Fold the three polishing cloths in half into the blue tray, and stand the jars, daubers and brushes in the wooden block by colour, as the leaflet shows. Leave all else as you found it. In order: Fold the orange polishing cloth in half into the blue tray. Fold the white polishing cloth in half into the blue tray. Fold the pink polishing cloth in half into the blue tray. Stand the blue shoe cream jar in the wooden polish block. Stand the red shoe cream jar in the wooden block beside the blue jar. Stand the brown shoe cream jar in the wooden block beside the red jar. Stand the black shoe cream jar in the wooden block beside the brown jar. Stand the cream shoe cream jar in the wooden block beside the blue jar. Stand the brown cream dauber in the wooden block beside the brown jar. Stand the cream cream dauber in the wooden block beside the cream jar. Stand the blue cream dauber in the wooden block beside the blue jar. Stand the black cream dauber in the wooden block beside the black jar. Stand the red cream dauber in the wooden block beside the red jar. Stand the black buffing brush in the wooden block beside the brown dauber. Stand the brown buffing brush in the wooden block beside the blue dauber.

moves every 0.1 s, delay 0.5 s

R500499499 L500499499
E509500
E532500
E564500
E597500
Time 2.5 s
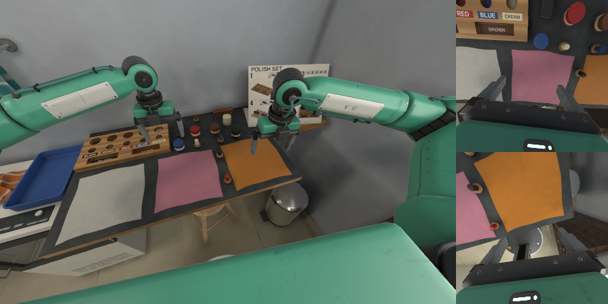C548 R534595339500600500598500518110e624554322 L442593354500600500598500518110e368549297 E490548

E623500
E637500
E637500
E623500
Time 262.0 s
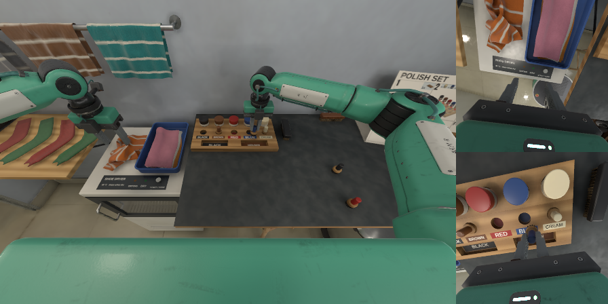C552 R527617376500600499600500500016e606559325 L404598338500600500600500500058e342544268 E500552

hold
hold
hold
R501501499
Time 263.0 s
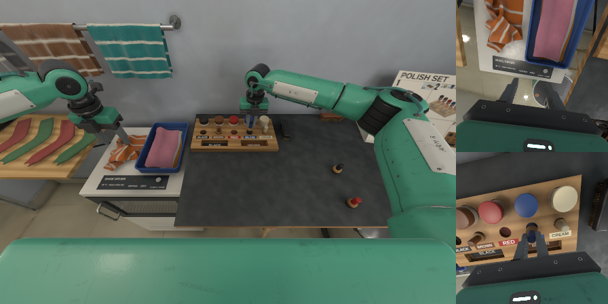C552 R524617382500600500600500500016e600560328 L404597338500600500600500500058e342544268 E500552

R501506499
R501505499
R500504499
hold
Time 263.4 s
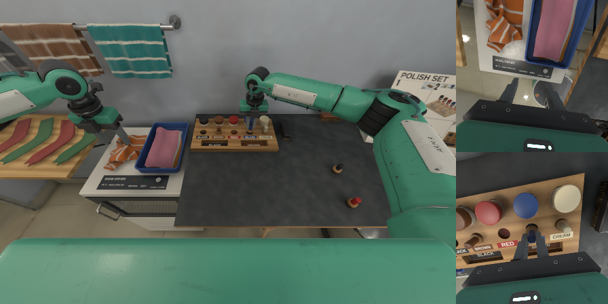C552 R524620382500600500600500500016e600561328 L404597338500600500600500500058e342544268 E500552

hold
hold
R501501499500500500520
hold
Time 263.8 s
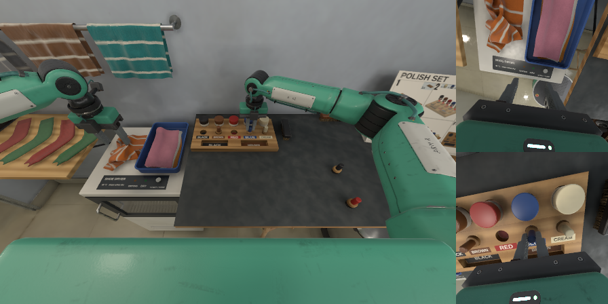C552 R524623382500600500600500500016e600563328 L404597338500600500600500500058e342544268 E500552

hold
hold
R500499498
hold
hold
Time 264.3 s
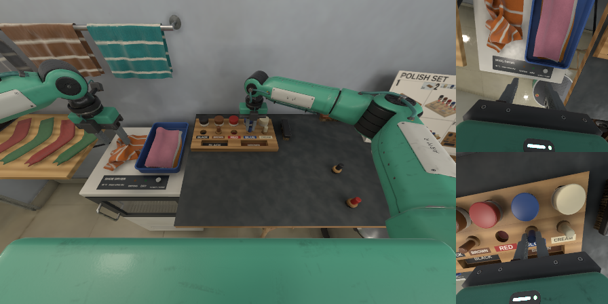C552 R524623382500600500600500500016e599563328 L404598339500600500600500500058e342544268 E500552

hold
R501493499
R501486499
R501481499
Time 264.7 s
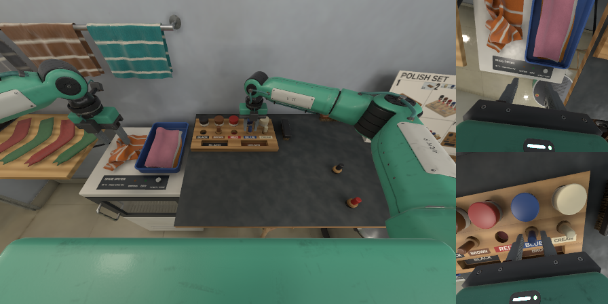C552 R524624382500600500600500500036e600563328 L404597338500600500600500500058e342544268 E500552

R502481498
R508485495
R515488490
R528490481
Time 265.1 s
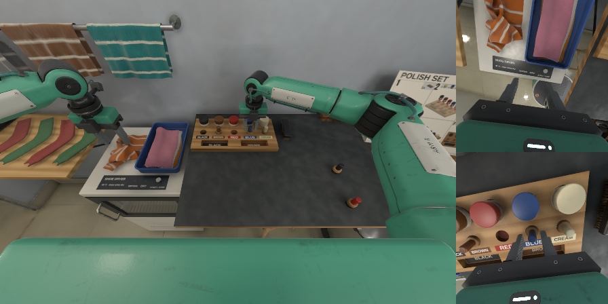C552 R524622382500600500600500500036e600563328 L404597338500600500600500500058e342544268 E500552

R539491473
R542494471
R540497473
R539500474e535496474
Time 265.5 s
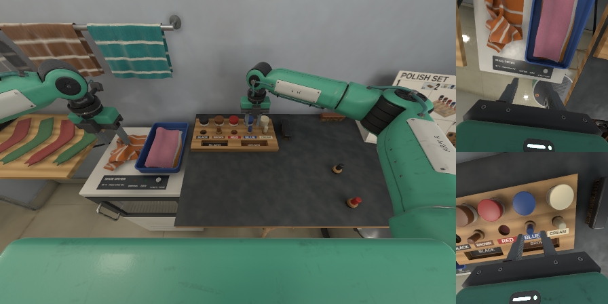C552 R525616381500600500600500500036e601559327 L404598338500600500600500500058e342544268 E500552

R539500475e534496472
R539499476
R541499476
R541499476
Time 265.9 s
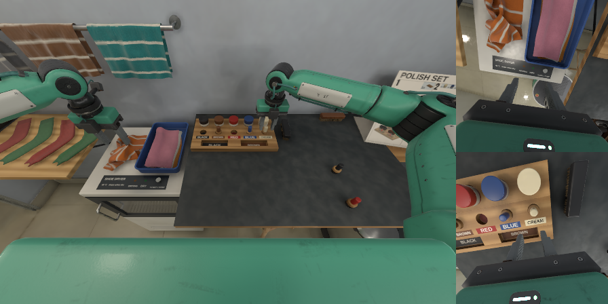C552 R541612370500600500600500500036e616558319 L404597338500600500600500500058e341544268 E500552

R541500476
R540500477
R538500478
R536500479
